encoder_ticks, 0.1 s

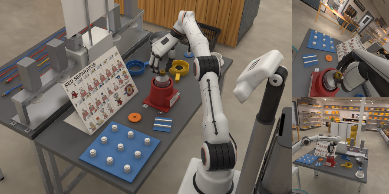R joints 61 47 48 -6 122 -152, 473 -495 972, 2 2 -100, 65 76 3, 34, tips 21 38 177, 34 93 178, 9 94 178, -14 57 94, -31 56 84. Torso joints 424. Base. Camera -19 950 2086, 29 -71 -65, -93 -38 0
2745,2586,2589,1983,3437,321,34,21,38,177,34,93,178,9,94,178,-14,57,94,-31,56,84,424,0,0,2048

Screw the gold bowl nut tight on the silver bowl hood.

2745,2587,2589,1983,3437,322,28,21,38,177,34,86,178,9,88,178,-14,57,94,-30,56,84,424,0,0,2048
